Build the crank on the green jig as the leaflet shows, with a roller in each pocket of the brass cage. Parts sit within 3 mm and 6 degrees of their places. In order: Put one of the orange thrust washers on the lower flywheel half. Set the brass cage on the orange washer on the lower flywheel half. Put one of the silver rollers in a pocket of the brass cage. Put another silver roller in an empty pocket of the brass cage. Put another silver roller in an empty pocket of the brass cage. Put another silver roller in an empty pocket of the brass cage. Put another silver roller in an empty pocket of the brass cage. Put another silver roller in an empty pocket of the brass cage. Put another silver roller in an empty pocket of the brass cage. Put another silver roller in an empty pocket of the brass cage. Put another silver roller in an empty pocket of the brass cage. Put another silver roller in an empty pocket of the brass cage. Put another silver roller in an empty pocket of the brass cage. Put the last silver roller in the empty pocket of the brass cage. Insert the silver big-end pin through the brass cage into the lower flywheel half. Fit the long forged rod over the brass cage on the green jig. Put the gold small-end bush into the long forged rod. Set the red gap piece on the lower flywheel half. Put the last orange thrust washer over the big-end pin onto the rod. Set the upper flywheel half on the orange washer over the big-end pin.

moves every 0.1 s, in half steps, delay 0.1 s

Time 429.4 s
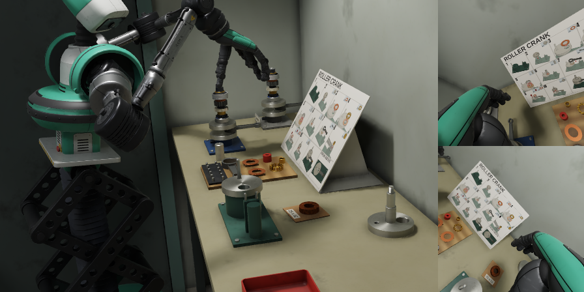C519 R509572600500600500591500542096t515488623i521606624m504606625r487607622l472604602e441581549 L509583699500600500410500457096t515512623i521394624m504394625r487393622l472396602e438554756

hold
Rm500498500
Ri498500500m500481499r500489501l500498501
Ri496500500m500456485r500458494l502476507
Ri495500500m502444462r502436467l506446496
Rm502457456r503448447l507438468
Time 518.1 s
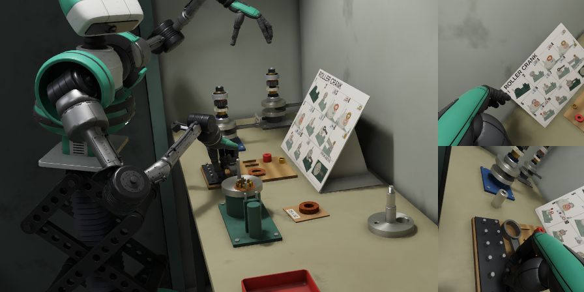C519 R492655656502600502550497586000t515537625i516555626m506543574r491540566l479539560e435626564 L524567719500600500401500511096t515512623i521394624m504394625r487393622l472396602e452565775

R500494500m500500497
R500488500m500500497r499500497l501501497
R500486500m500500497
R499478496i502492497m500500497r500500497
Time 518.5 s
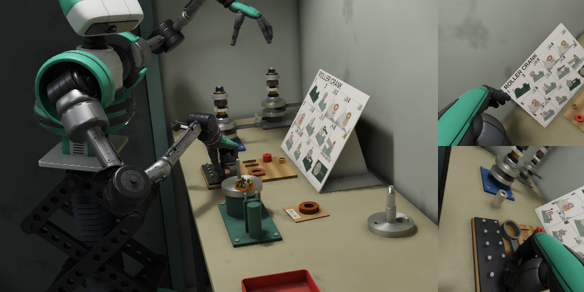C519 R492654656502600502550497586000t515539624i516556626m506543570r490540562l479540556e436626564 L524567719500600500401500511096t515512623i521394624m504394625r487393622l472396602e452565775

R496470488m500500497r500501497l500500498
R491460469500498500500
R487450447500496500500i501492497m500500497r500501497l500500498
R486444427500494500500
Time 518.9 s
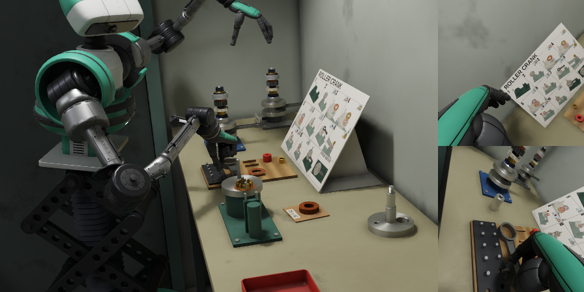C519 R491647652502600503550497587000t515539624i517556625m506543567r490541559l479540553e435622559 L524567720500600500401500511096t515512623i521394624m504394625r487393622l472396602e452565775

R488442416500494500500m500500497r500501498l500501498
R493442409500492503500
R500442406500492503500
R512446405498492501500m500501499r499501499l500501499
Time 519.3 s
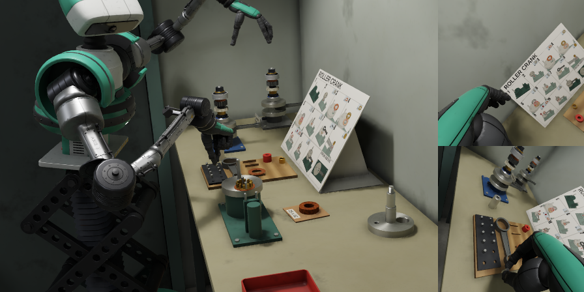C519 R489636635502600503545497589000t515539624i517556625m507543564r490542557l478541551e429613547 L524567719500600500401500511096t515512623i521394624m504394625r487393622l472396602e452565775

R519450404500492500500
R529454404500492500500
R537458405500494503500
R547466407498494501500
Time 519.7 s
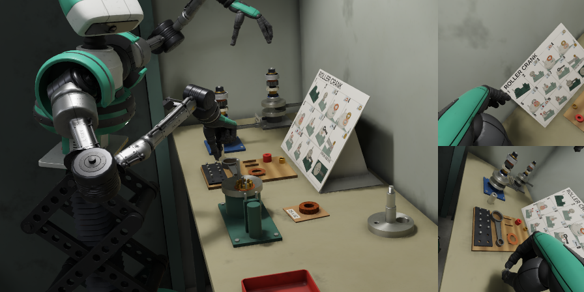C519 R493626615502600503541496591000t515539624i517556625m507544563r490543556l478542551e424604539 L524567719500600500401500511096t515512623i521394624m504394625r487393622l472396602e452565775

R555474409498492501500
R559494416500492500500
R556514428500494500500
R543532448500496500500
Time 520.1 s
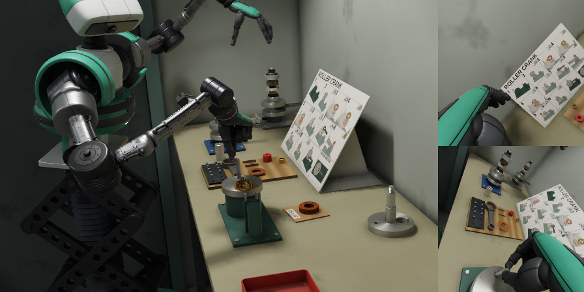C519 R504622598501600504536496593000t515539624i517556625m507544563r490543556l478542551e427602539 L524567720500600500401500511096t515512623i521394624m504394625r487393622l472396602e452565775

R526540472
R510534490
hold
R500502500
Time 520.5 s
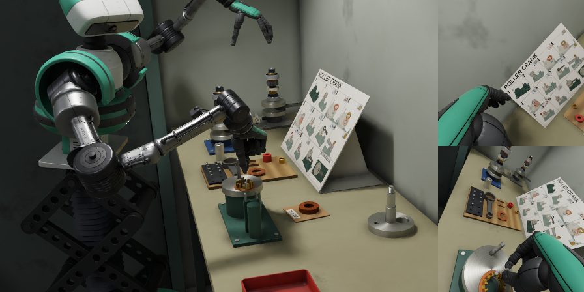C519 R509629592501600504535496594000t515539624i517556625m507544563r490543556l478542551e427604540 L524567719500600500401500511096t515512623i521394624m504394625r487393622l472396602e452565775

hold
hold
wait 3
R500502500
R500506500
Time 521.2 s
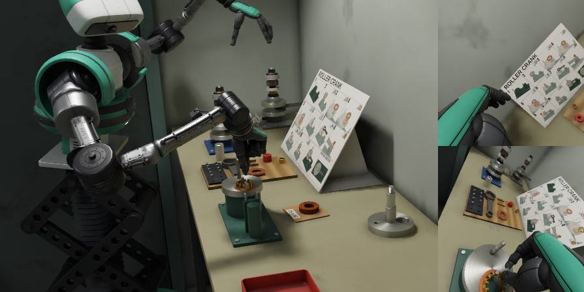C519 R509629592501600503535497594000t515539624i517556625m507544563r490543556l478542551e427604540 L524567719500600500401500511096t515512623i521394624m504394625r487393622l472396602e452565775

R500510500
R500512500
R500512500
R500510500
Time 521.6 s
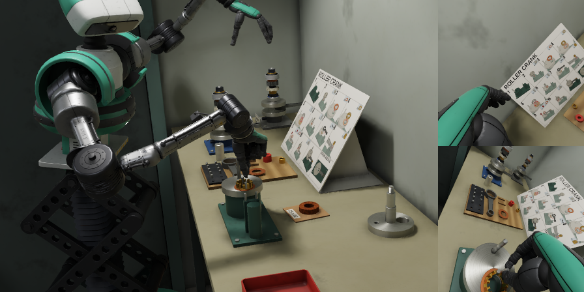C519 R509631592501600503535497594000t515539624i517556625m507544563r490543556l478542551e427604541 L524567719500600500401500511096t515512623i521394624m504394625r487393622l472396602e452565775

hold
R500500500
hold
hold
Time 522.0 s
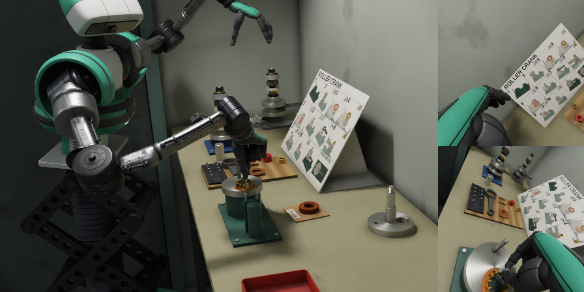C519 R509632592501600503535497594000t515539624i517556625m507544563r490543556l478542551e427604541 L524567719500600500401500511096t515512623i521394624m504394625r487393622l472396602e452565775

hold
hold
hold
hold
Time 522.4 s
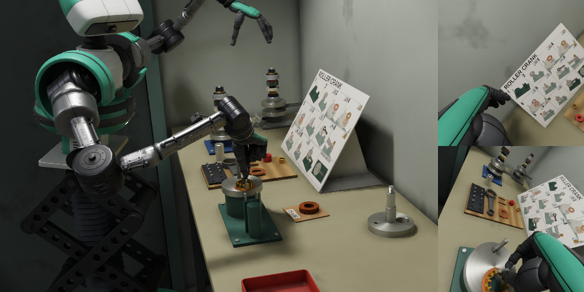C519 R509632592501600503535497594000t515539624i517556625m507544563r490543556l478542551e427604541 L524567719500600500401500511096t515512623i521394624m504394625r487393622l472396602e452565775

R500498500
hold
R500496500t502508497i501493498
hold
R499500498
